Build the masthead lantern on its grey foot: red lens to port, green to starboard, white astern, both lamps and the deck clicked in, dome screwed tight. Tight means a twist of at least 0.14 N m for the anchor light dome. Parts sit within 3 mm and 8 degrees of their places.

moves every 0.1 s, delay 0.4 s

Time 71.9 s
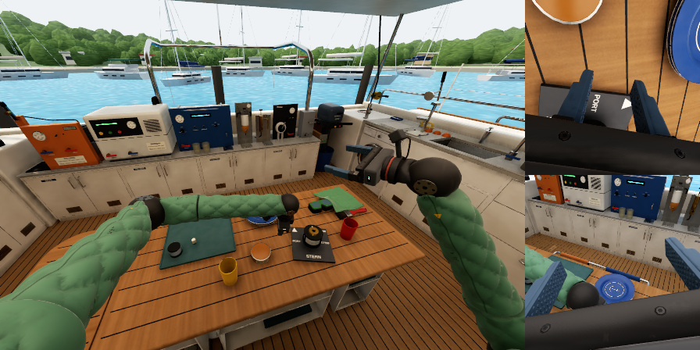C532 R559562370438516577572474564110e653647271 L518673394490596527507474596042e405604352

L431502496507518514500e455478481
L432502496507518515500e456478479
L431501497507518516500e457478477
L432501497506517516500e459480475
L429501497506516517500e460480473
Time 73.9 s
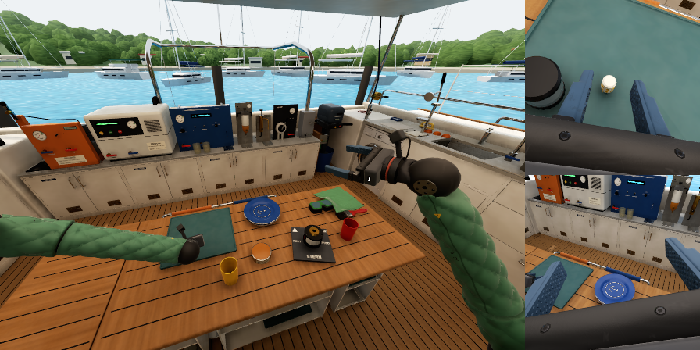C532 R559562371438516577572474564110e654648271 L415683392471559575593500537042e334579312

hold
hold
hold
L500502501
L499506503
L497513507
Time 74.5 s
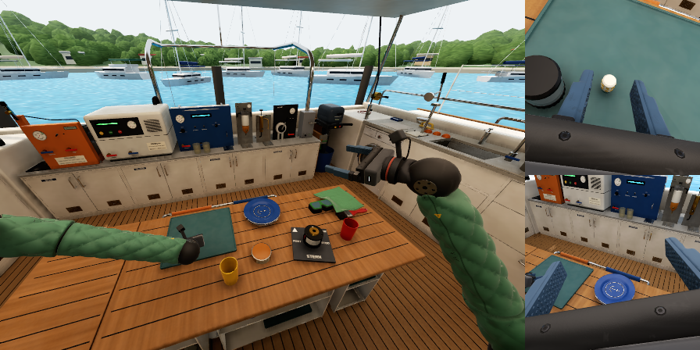C532 R559562371438516577572474564110e654648271 L415683391471559575593500537042e335579312

L496518510
L495522512500500501500
L496521511
L496516508
L498509505
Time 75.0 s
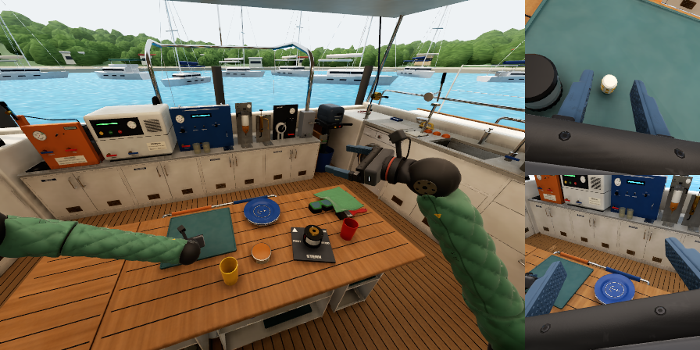C532 R559562371438516577572474564110e654648271 L414687394471559575593500537042e335580313

hold
hold
L500499499
L500499499500500500460
L500500499500500500460
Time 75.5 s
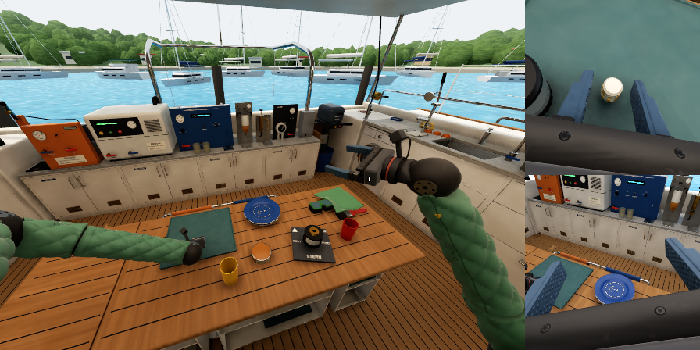C532 R559562371438516577572474564110e654648271 L412696398470559575593500537042e339585315

L500499499500500500460e504500505
L500499499500500500477e504500505
Le504500505
hold
hold
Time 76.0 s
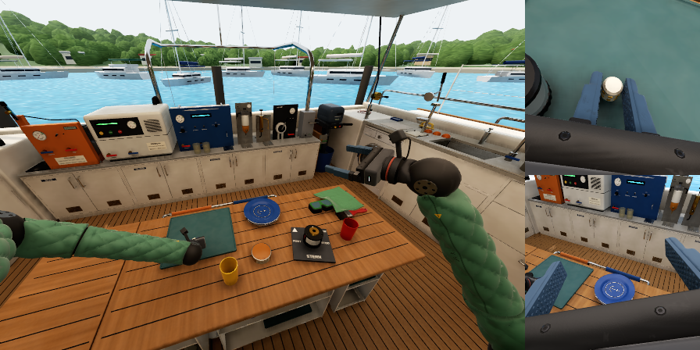C532 R559562371438516577572474564110e654648271 L412697399470559575593500537019e339585316

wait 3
L500492499
L501484499
L505472500500501500500
L512462500499502500500
L527460499498505500500e504481509
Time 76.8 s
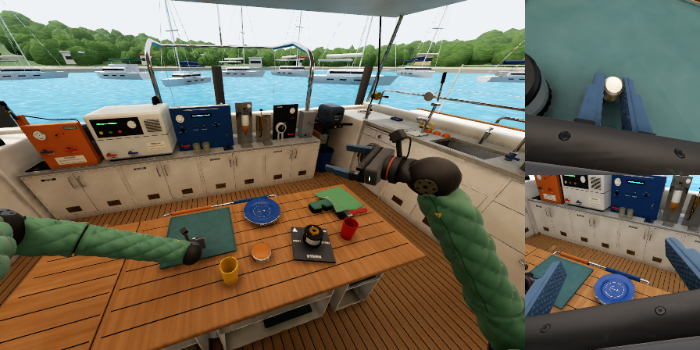C532 R559562371438516577572474564110e654647272 L412696398470559575593500537018e339584316

L541464499497507500500e511483517
L554476499496510500500e520490525
L564485500496511499500e529496532
L567491500496512499500e533499534
L569492499496513499500e535499534
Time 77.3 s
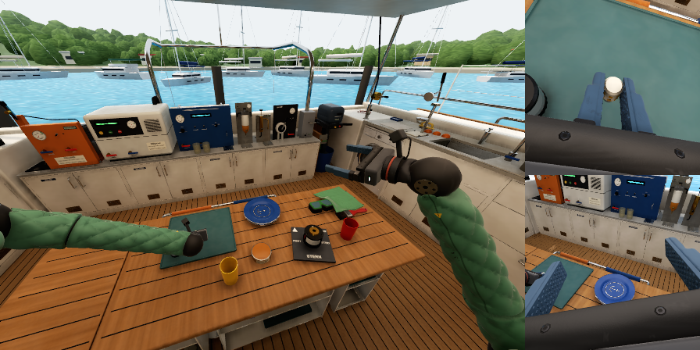C532 R559562371438516577572474564110e654647272 L420681399474560575595501532018e337577316

L566492498497513499500e537501532
L567491498498513499500e538498532
L567492499498514499500
L567492499498514499500
L566492499499513499500
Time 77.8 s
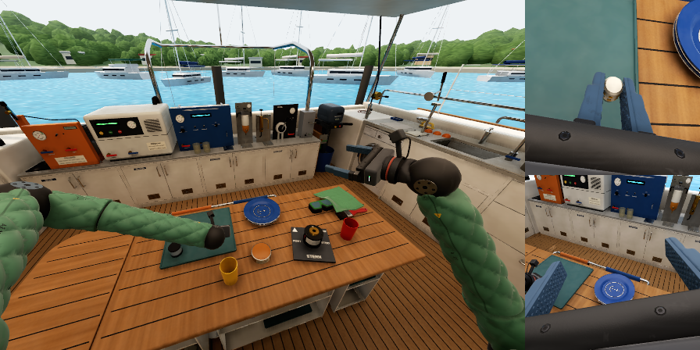C532 R559562371438516577572475564110e654647271 L452674398490566574599502512018e350574329

L567492498499513499500e544499527
L566492499500513499500e545500525
L565491499501513499500e545499523
L566491498501513498500
L566491498502514498500
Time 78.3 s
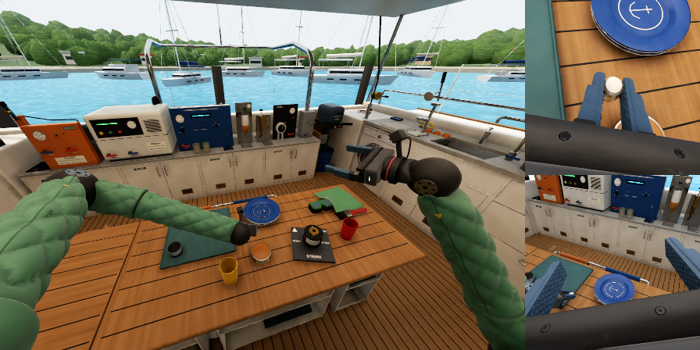C532 R559562371438516577572474564110e653647271 L487671398508568573599501488018e370574344

L566491498502514498500
L566490498503513498500
L566490498503513498500e549501514
L566491498504513498500e552499513
L562490498504512498500e548501510
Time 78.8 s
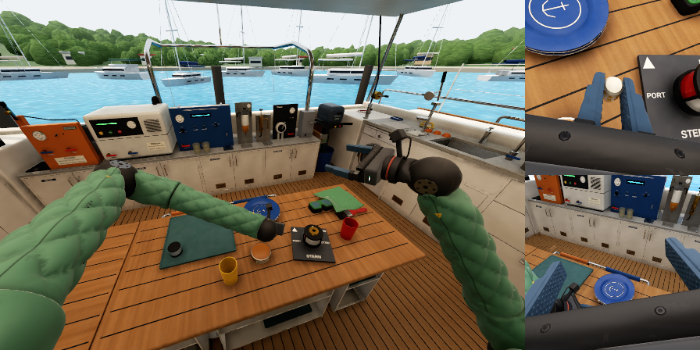C532 R559562370438516577572475564110e653647271 L521667397526567570594499465018e392573355

L556492498504511499500
L545498498504509499500
L533505498503506498500
L517511499502503498500
L506512500
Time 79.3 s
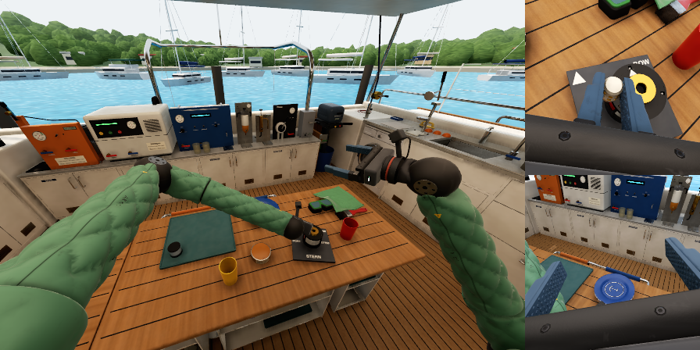C532 R559562370438516577572475564110e652647271 L554663396543562566584500446018e415573362

L500507499500501500500
hold
hold
hold
hold
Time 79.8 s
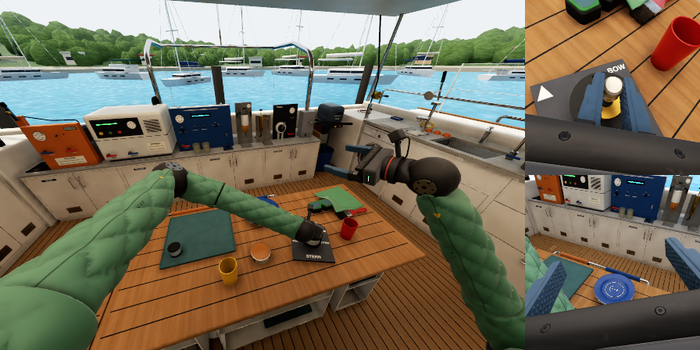C532 R558562370438516577572474564110e652647272 L566668396549559565580500440018e426578362

hold
L498499499
hold
L498498499
hold
hold
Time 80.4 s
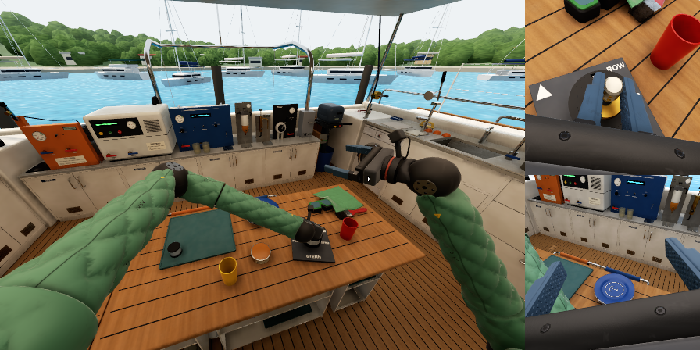C532 R558562370438516577572474564110e652647272 L566668396549559564579500439018e426578362

L499501499
L500503499
L500504499
L499504499501500500500
L499505499
L499505499
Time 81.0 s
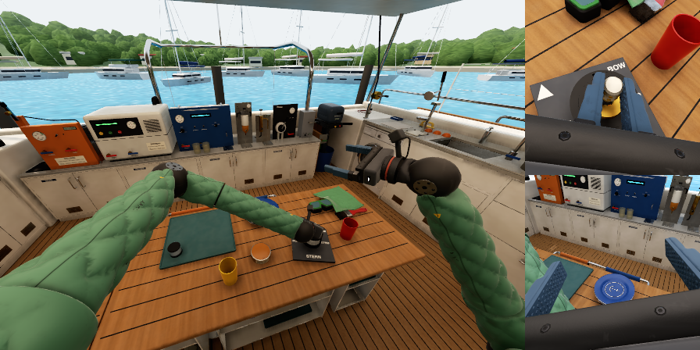C532 R558562370438516577572474564110e652647272 L566668397549559564579500439018e426579362

L499505499
L499506499
L499507499
L499507499
L499508499
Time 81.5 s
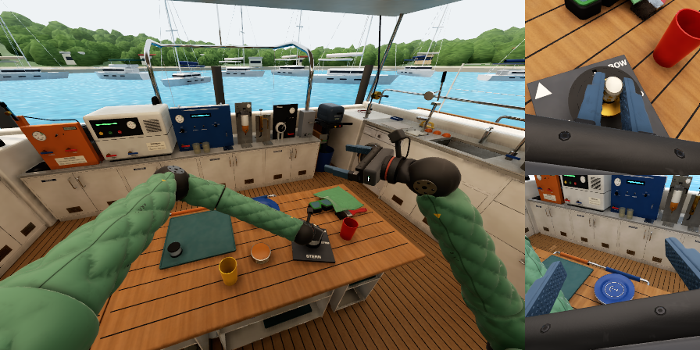C532 R558562370438516577572475564110e652647272 L566672397549559565579501439018e427581362

L499510499
hold
hold
L499505499
L499501499
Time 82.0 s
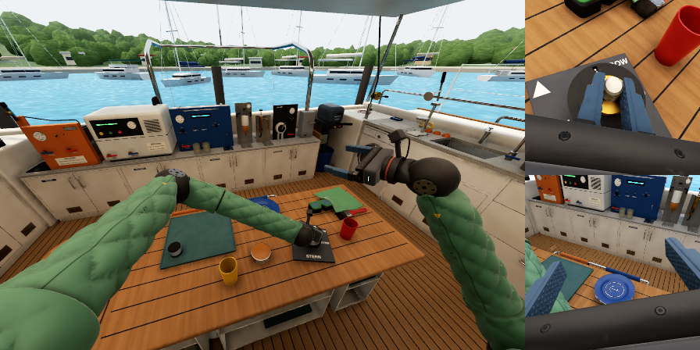C532 R559562371438516577572474564110e653647272 L566674397549558565579501439019e427584362

L499499499
L499497499
L499496499
hold
hold
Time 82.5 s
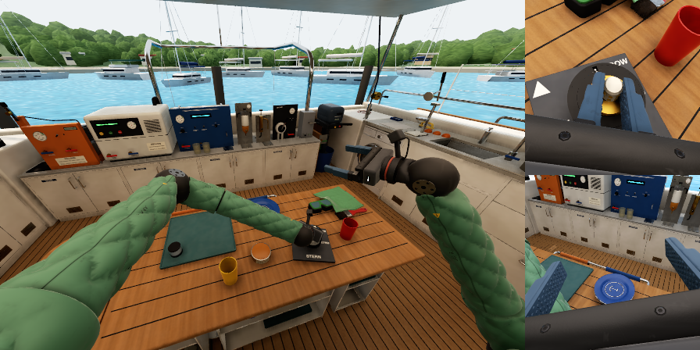C532 R559563371438516577572475564110e653648272 L566673397549558565579501439019e427584362

hold
L499497499500500500513
L499498499
hold
hold
hold
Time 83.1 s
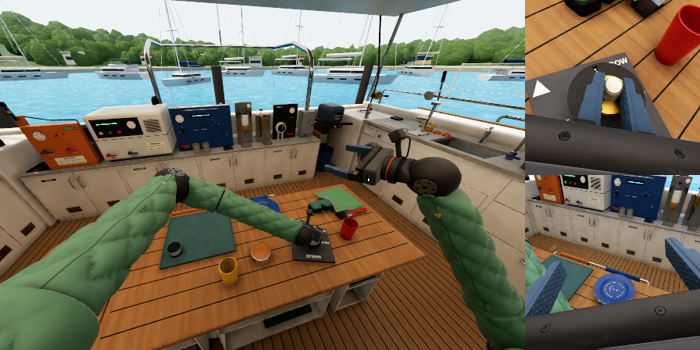C533 R558562370438516577572475564110e652647272 L566673396549559564579500439018e426583361

L499500499
hold
hold
hold
L499492498
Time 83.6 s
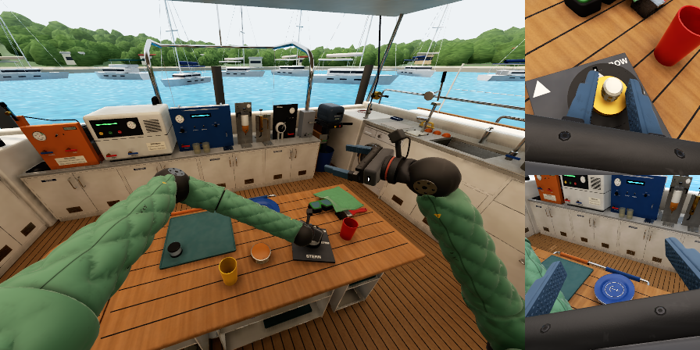C532 R558562370438516577572474564110e652647272 L566673397549559564579500439031e427583362

L497485498
L491475499498498499500
L481472498494495497540
L466478498489491494540
L452491496485488492540
L440501495482484490540
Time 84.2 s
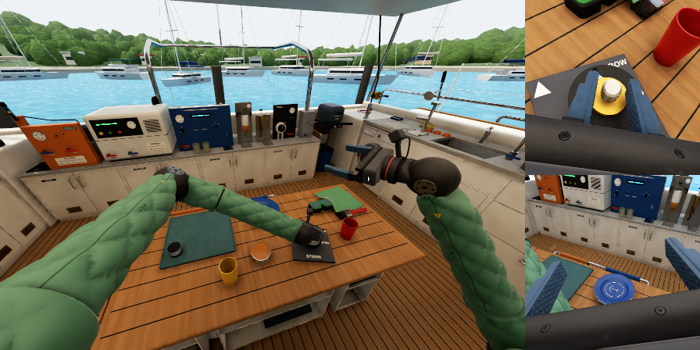C532 R558562370438516577572475564110e652647272 L566671396549559564579500439031e426581362

L435505494480482490500e444507484
L432507494479480490500e443505481
L431505494480479491500
L432506494480479491500
L432506494481478492500
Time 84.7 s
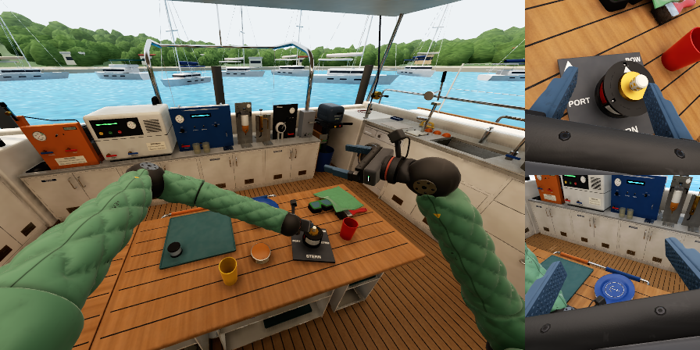C532 R558562370438516577572474564110e652647272 L547664395545566560588480456082e406578359

L432507494481477493500
L432506494482477494500e454499472
L432505494483477494500e457497471
L432506494483476495500e458495470
L432506494483475496500e462496470
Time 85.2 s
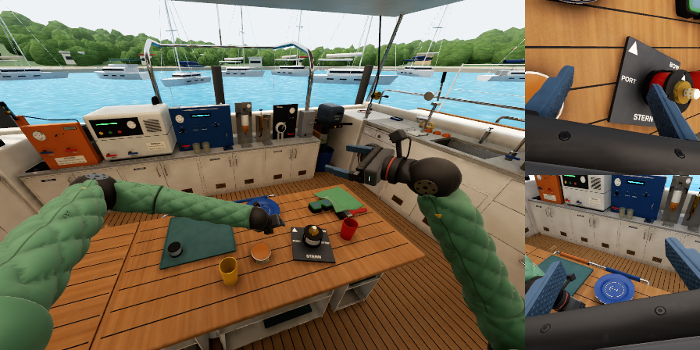C532 R559562370438516577572474564110e653647271 L513667393537579549590457501082e376580347

L433505493484475497500e465495470
L433505493485474497500
L432505494485473498500
L431506494486473499500
L432505493487474500500e476495472
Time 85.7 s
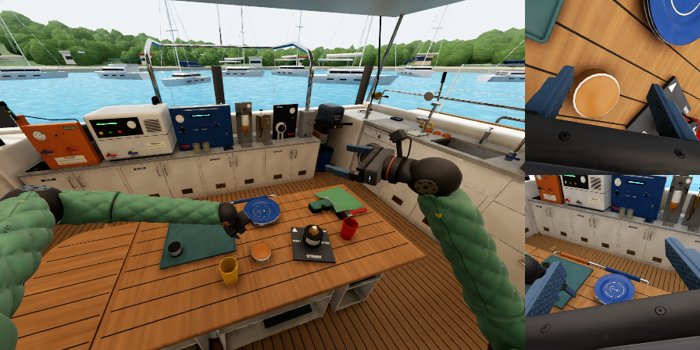C532 R559562370438516577572474564110e654647271 L478671390527589536574457552082e352578330

L432505493487473501500e477492473
L433504494488473501500e481494475
L432505493488472502500e482495475
L432504493489472503500
L437504494490474504500
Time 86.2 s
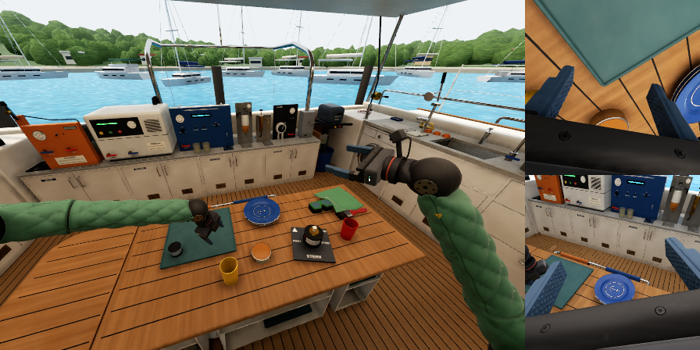C532 R559562371438516577572474564110e654647271 L443674388516596522538473588082e335576313

L442504494491476504500
L452508495493480504500
L466512496495485504500e499502498
L483515498e504502507
L493513500499497501500e505505508
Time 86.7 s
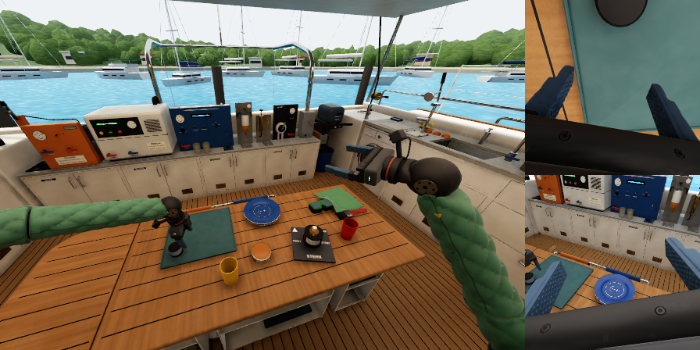C532 R559562371438516577572474564110e654647272 L410677385506600507492493599082e324573298

L500508499e504506506
Le503503505
hold
hold
hold
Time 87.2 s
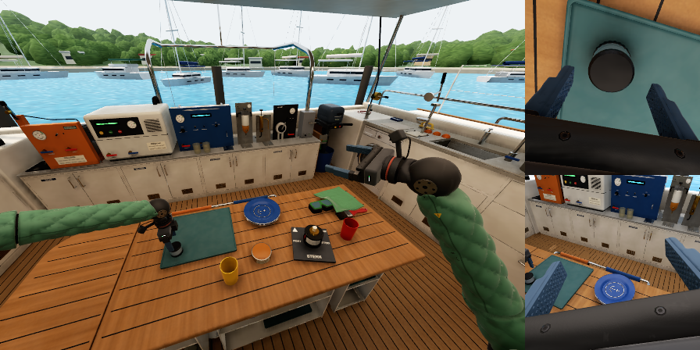C532 R559562371438516577572474564110e654647272 L394684384500600500470500595082e322574294

hold
hold
L503498500
hold
L502498499
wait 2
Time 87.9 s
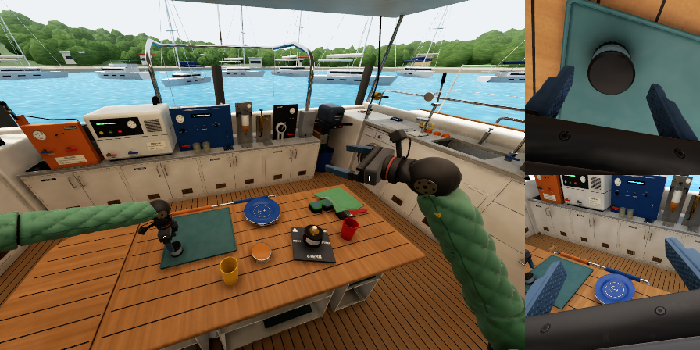C532 R559562371438516577572474564110e654647272 L394684384501600500470500595082e323574295

L501502499
L501507499
L500515499
L500522498
L500525498
L501524498
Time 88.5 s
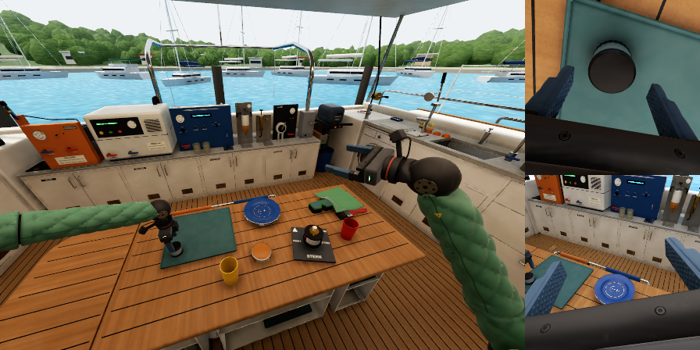C532 R559562371438516577572474564110e654647272 L394685384500600500470500595082e323574295

L500518499
L500511499
hold
L501500498
hold
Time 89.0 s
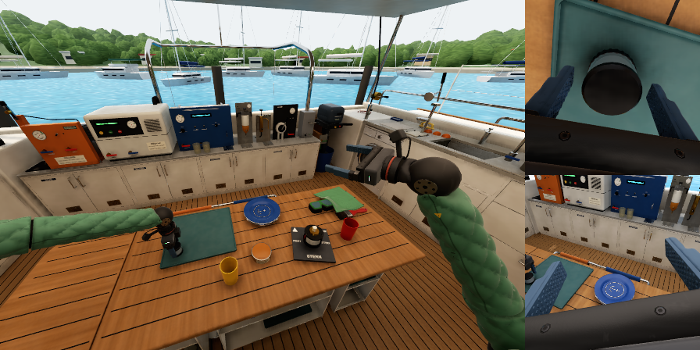C532 R559562371438516577572474564110e654647272 L394696384500600500470500595082e325579297

L500499499500500501460
L500499499500500500460
L501499500501500500460
L501499499501500500460e504499507
L501498499500500500460e504499507
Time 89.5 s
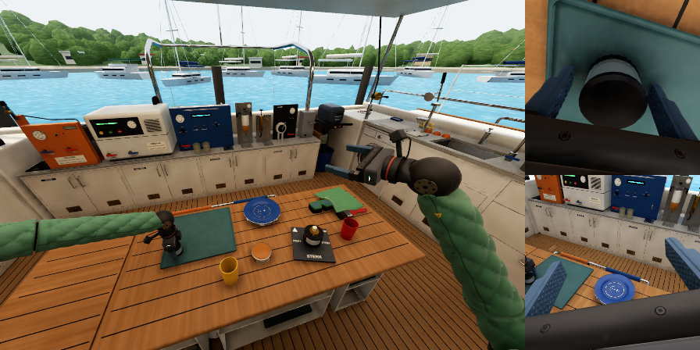C532 R559562371438516577572474564110e654647272 L394699384501600500470500595082e325580298

L500498499500500500490
L500498499500500500490
L500498499500500500490
L501498499
hold
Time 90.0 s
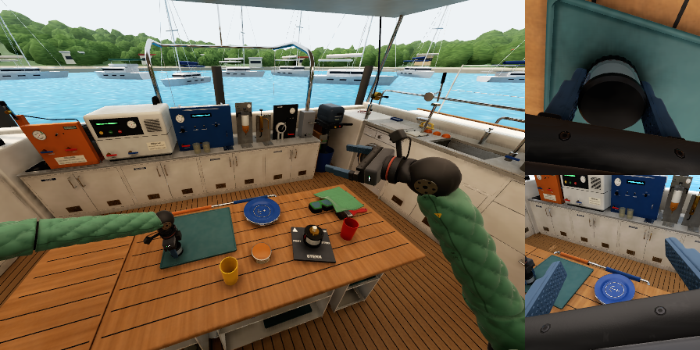C532 R559562371438516577572474564110e654647272 L394700384500600500470500595057e326580298

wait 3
L501492499
L502485499
L506473500500497501500
L514465500500494500500
L529465501500488500500
L543473502500483500500e514496524
